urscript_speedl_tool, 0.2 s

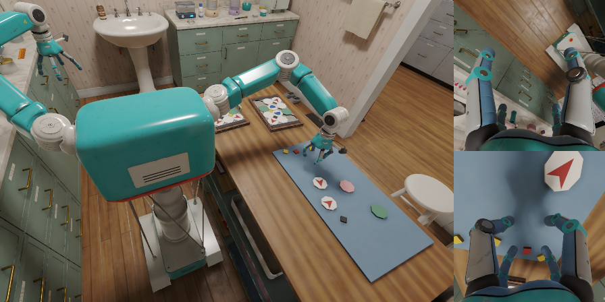R 433 694 632, -1 100 0, -99 0 12, 65, tips 0 -39 123, 39 0 123, 0 39 123, -39 0 123. L -694 494 892, 0 100 0, 91 0 41, 126, tips 0 73 123, 73 0 123, 0 -73 123, -73 0 123. Base. Camera 768, 4 74 68, 100 -6 0

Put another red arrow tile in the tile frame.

speedl(in_tool([0.219, -0.050, 0.018, -0.01, 0.00, -0.20]), a=5) # right
rq_move(123) # right
set_thumb([0.000, 0.000, 0.000]) # right
set_index([0.000, 0.000, 0.000]) # right
set_middle([0.000, 0.000, 0.000]) # right
set_ring([0.000, 0.000, 0.000]) # right
speedl(in_tool([-0.002, 0.000, -0.001, 0.00, 0.00, 0.00]), a=5) # left
rq_move(0) # left
set_thumb([0.000, 0.000, 0.000]) # left
set_index([0.000, 0.000, 0.000]) # left
set_middle([0.000, 0.000, 0.000]) # left
set_ring([0.000, 0.000, 0.000]) # left
set_base([0.000, 0.000, 0.00])
